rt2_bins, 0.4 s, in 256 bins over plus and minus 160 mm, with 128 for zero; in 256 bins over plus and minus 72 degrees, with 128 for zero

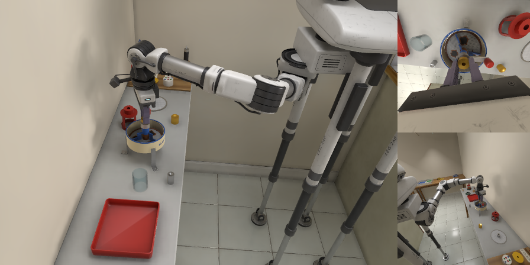R 763 130 167, -1 -1 -100, 27 -96 1, 25. Camera 684 981 801, -9 -77 -63, -100 6 7

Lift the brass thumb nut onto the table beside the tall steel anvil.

0 128 128 129 128 128 207 218
